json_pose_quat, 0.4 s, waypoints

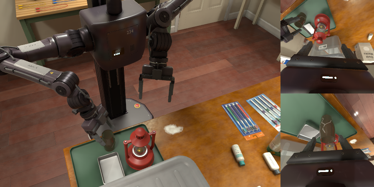R 450 -243 104, 39 31 -87, -62 79 0, 78. L 499 -48 285, 42 -31 -85, 60 80 0, 100. Base. Camera 978 -385 915, -60 34 -72, 49 87 1
{"right": {"position": [0.450, -0.243, 0.104], "rotation": [0.242, -0.315, 0.914, 0.084], "gripper": 0.078}, "left": {"position": [0.499, -0.048, 0.285], "rotation": [0.258, 0.303, 0.914, -0.084], "gripper": 0.100}, "base": [0.000, 0.000, 0.000]}

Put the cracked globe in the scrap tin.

{"right": {"position": [0.449, -0.243, 0.075]}, "left": {"position": [0.500, -0.048, 0.285]}}
